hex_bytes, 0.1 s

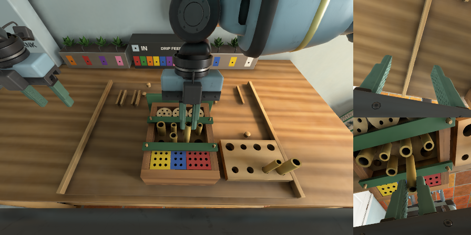R 28 276 192, 0 96 -29, 100 0 -2, 15. L -319 271 258, 1 100 1, 100 -1 -1, 61. Base. Head 0 53. Camera 436, 0 80 60, 100 0 0

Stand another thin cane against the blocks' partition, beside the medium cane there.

7FA7FC81E800800800FFF800800800800800800721800800800800800
